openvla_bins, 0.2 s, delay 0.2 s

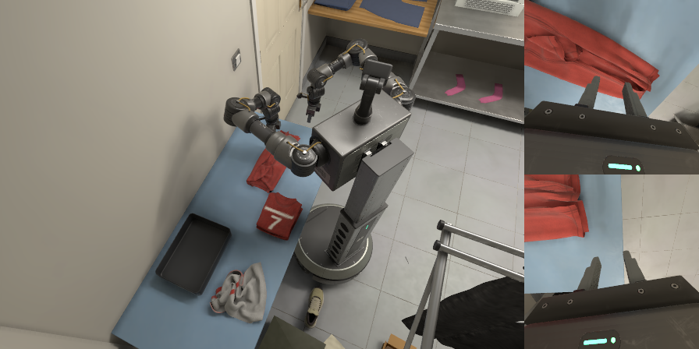R 277 -331 1877, -2 52 85, 28 -82 50, 40. L 61 -217 1800, 9 54 84, 27 -82 50, 42. Base. Camera 1573, -6 -52 -85

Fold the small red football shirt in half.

118 143 133 128 126 136 101 134 116 150 122 136 131 96 128 128 128
